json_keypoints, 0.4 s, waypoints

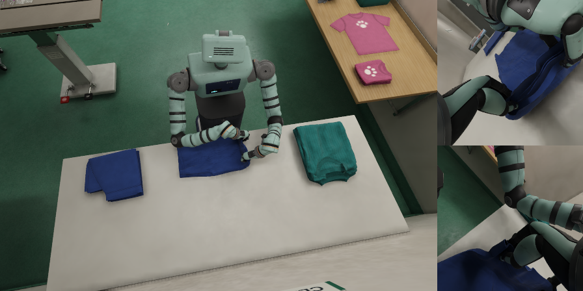R 390 70 76, 0 5 -100, 4 100 5, 2, tips 12 26 104, 18 40 105, 3 41 106. L 516 66 77, 0 5 -100, -3 100 5, 0, tips 14 -38 104, 18 -49 105, 5 -48 104. Base. Camera 833 -152 1147, -37 7 -93, 18 98 0
{"right": {"points": [390.1, 63.5, 196.3, 390.0, 59.0, 75.9, 390.9, 80.5, 77.0], "thumb": [12.3, 26.0, 104.1], "index": [18.3, 39.8, 104.8], "middle": [2.8, 40.5, 106.5]}, "left": {"points": [515.8, 60.3, 196.5, 515.6, 76.3, 77.1, 516.3, 56.3, 76.1], "thumb": [14.0, -37.7, 103.6], "index": [18.3, -49.4, 104.6], "middle": [4.7, -48.4, 104.0]}, "base": [0.0, 0.0, 0.000]}

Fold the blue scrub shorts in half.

{"right": {"points": [390.8, 62.5, 196.7, 390.7, 58.8, 76.4, 391.5, 78.8, 77.4], "thumb": [18.4, 66.8, 81.1], "index": [12.7, 13.0, 86.8], "middle": [5.5, 24.9, 95.7]}, "left": {"points": [516.3, 59.3, 197.5, 516.0, 75.3, 78.1, 516.6, 55.3, 77.1], "thumb": [19.1, -71.8, 79.7], "index": [16.7, -25.9, 93.0], "middle": [4.4, -38.0, 98.8]}, "base": [-0.1, 0.0, 0.000]}
